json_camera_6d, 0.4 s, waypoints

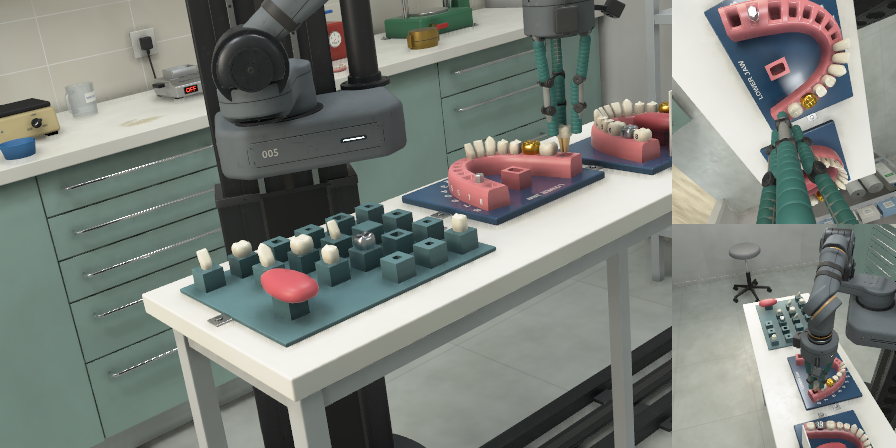R 343 -150 1308, 13 94 32, -82 -8 57, 23. Base. Camera 390, -14 -94 -32
{"arm": {"position": [0.343, -0.150, 1.308], "rotation": [-0.557, 0.336, -0.760, -0.820, -0.080, 0.566], "gripper": 0.023}, "base": [0.000, 0.000, 0.000]}

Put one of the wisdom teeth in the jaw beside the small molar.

{"arm": {"position": [0.346, -0.123, 1.317], "rotation": [-0.557, 0.338, -0.759, -0.820, -0.078, 0.567], "gripper": 0.020}, "base": [0.000, 0.000, 0.000]}
